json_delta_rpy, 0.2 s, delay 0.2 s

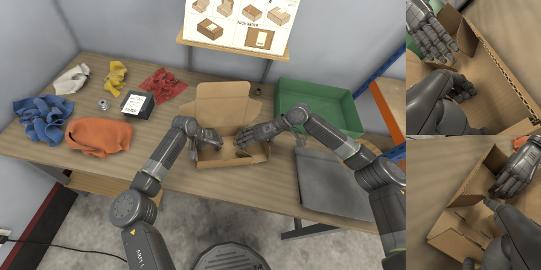R 575 -136 48, 6 -12 -99, 4 99 -12, 96, tips 16 16 107, 24 141 100, 5 154 102, -18 140 103, -38 122 86. L 600 83 19, 13 1 -99, 3 100 1, 57, tips 15 -11 125, 21 -83 125, 4 -83 125, -12 -83 121, -28 -85 109. Base. Camera 211 214 734, 54 -14 -83, -16 -99 6

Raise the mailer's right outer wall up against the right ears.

{"right": {"position": {"x": 1.2, "y": 13.4, "z": 12.4}, "rotation": {"roll": 1.1, "pitch": -0.9, "yaw": -0.1}, "index": {"index_x": 0.8, "index_y": 0.0, "index_z": -1.1}, "ring": {"ring_x": 0.1, "ring_y": 0.3, "ring_z": -1.4}}, "left": {"grip": 0.64}}
